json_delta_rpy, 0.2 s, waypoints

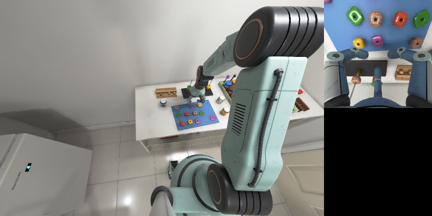R 471 -11 81, 0 0 -100, 37 93 0, 47, tips 0 -32 132, 27 16 133, -28 16 132. Base. Camera 35 211 731, 49 0 -87, 1 -100 0

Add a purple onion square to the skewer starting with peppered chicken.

{"arm": {"position": {"x": -13.0, "y": -1.1, "z": -28.0}, "grip": 0.34, "thumb": {"thumb_x": 0.0, "thumb_y": -0.1, "thumb_z": 0.0}, "index": {"index_x": 0.3, "index_y": -0.3, "index_z": -0.1}, "middle": {"middle_x": -0.4, "middle_y": 0.4, "middle_z": 0.0}}}
